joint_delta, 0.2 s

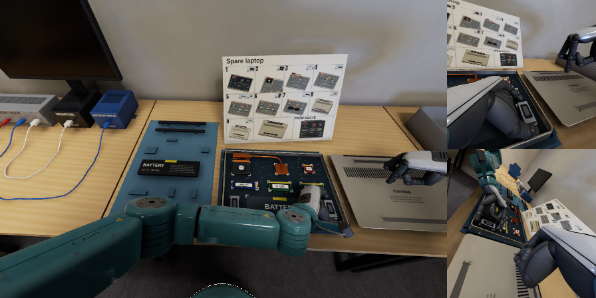R joints 26 85 -29 90 131 -57 -77, 447 -438 96, 7 12 -99, 50 86 14, 0, tips 21 44 81, 17 47 124, 6 43 75. L joints 54 -12 -93 79 -8 -54 128, 393 -287 23, -1 -76 -65, -100 1 1, 41, tips 16 -8 125, 16 -84 126, 6 -43 68. Torso joints 226. Base. Camera 179 3 530, 63 3 -77, 4 -100 0

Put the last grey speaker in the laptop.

Rt500500500i499502501m500500500 L500500500499500500500503t499501500i499496499m500500505 B500500500
